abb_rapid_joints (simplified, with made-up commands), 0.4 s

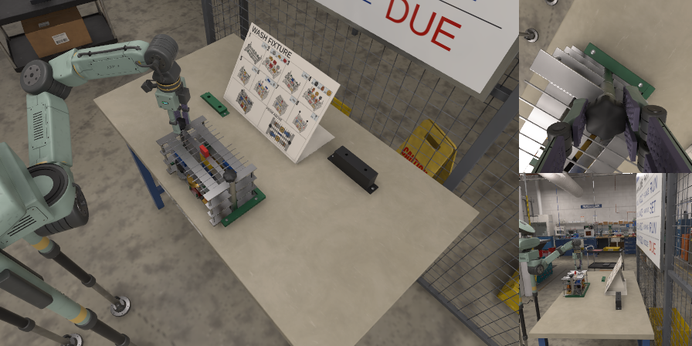R joints -70 108 65 111 -117 -105 7, 620 67 181, -1 1 -100, 83 56 0, 34. Torso joints 612. Base. Camera 327 -659 958, 37 45 -81, 77 -64 0
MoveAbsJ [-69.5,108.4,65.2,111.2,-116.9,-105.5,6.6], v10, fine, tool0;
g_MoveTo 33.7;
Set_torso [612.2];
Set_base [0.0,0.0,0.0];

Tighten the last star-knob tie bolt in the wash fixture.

MoveAbsJ [-68.8,107.2,64.7,111.0,-116.3,-106.1,60.7], v20, fine, tool0;
g_MoveTo 24.7;
Set_base [0.2,-0.2,0.0];
